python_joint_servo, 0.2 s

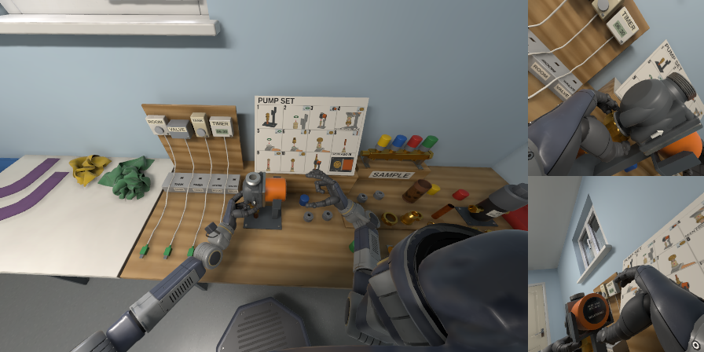R joints 90 12 -54 70 126 -91 -52, 422 -265 201, 27 96 0, 68 -19 71, 89, tips 15 -5 124, 24 99 125, 6 98 126, -10 40 66, -21 39 59. L joints 58 25 -113 83 52 17 63, 472 -77 136, 20 -98 0, -98 -20 1, 50, tips 16 -15 124, 24 -81 126, 6 -80 126, -10 -40 60, -21 -40 54. Torso joints 685. Base. Head -14 49. Camera 109 -21 694, 64 -16 -75, -25 -97 0
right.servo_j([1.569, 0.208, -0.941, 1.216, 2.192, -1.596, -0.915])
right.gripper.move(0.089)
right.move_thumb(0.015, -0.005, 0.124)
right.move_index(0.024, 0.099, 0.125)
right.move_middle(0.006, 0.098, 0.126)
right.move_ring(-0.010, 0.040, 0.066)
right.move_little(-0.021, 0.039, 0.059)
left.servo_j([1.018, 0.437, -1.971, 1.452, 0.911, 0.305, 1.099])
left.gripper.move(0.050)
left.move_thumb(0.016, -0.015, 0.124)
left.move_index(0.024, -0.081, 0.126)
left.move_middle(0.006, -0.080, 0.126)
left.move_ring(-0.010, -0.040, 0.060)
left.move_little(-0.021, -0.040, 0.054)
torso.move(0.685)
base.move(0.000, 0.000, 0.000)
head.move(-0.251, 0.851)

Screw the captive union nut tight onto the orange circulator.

right.servo_j([1.570, 0.206, -0.941, 1.217, 2.190, -1.596, -0.916])
right.gripper.move(0.088)
right.move_index(0.024, 0.098, 0.125)
left.servo_j([1.352, 0.216, -2.174, 1.481, 1.081, 0.335, 0.697])
left.gripper.move(0.035)
left.move_thumb(0.016, -0.041, 0.119)
left.move_index(0.023, -0.065, 0.123)
left.move_middle(0.006, -0.065, 0.122)
left.move_ring(-0.010, -0.041, 0.057)
left.move_little(-0.021, -0.040, 0.052)
base.move(0.000, 0.000, 0.001)
